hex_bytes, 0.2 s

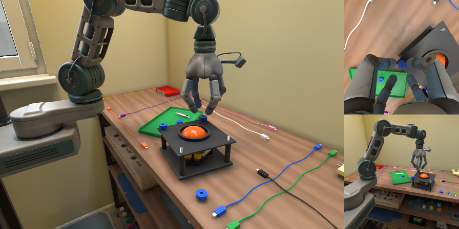R 88 221 588, 0 100 0, -92 0 -38, 40, tips 0 -30 157, 29 0 157, 0 29 157, -29 0 157. Base. Camera 345, -1 38 92, 100 3 0

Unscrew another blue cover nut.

81E7F881C7FB7F7890BF3800800800800800800800800800800800800800800800
